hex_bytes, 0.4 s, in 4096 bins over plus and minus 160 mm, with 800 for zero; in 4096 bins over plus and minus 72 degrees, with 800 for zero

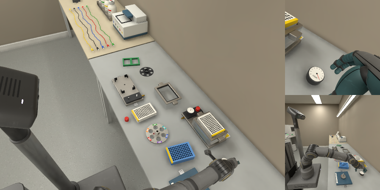R 389 892 365, 0 97 25, 96 -7 28, 63, tips 13 1 104, 18 78 105, 3 77 105. Base. Camera 1820, 1 75 66, 100 -1 0

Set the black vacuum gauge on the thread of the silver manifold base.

86492F93086B70E737355800800800800800800800800800800800800
